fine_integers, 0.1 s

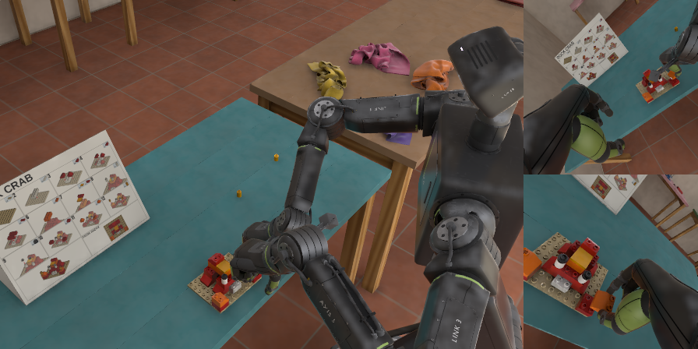R 470 24 78, -2 -2 -100, 89 -45 -1, 15, tips 16 25 124, 16 66 126, 6 45 63, -10 43 56, -22 41 51. L 400 290 333, 0 -1 -100, -88 47 0, 25, tips 14 -19 124, 15 -75 125, 6 -43 74, -10 -40 66, -21 -39 60. Base. Camera 257 917 1164, 17 -74 -65, -97 -26 4
46959,2408,7795,26653,16483,-414,1531,1554,2501,12402,1586,6593,12558,612,4471,6295,-1014,4267,5570,-2180,4141,5078,40019,29006,33339,16186,-26875,116,2532,1444,-1887,12424,1476,-7490,12516,598,-4349,7397,-959,-4050,6564,-2135,-3910,5956,0,0,0

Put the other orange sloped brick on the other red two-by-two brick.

46894,3170,6782,26664,16503,-352,48,1666,4202,11923,1756,4894,12002,613,4476,6291,-1048,4214,5622,-2124,4093,5114,40010,28922,33363,16182,-26883,106,2497,1454,-1914,12428,1466,-7449,12512,585,-4400,7351,-962,-4041,6562,-2123,-3914,5895,17,1,-2
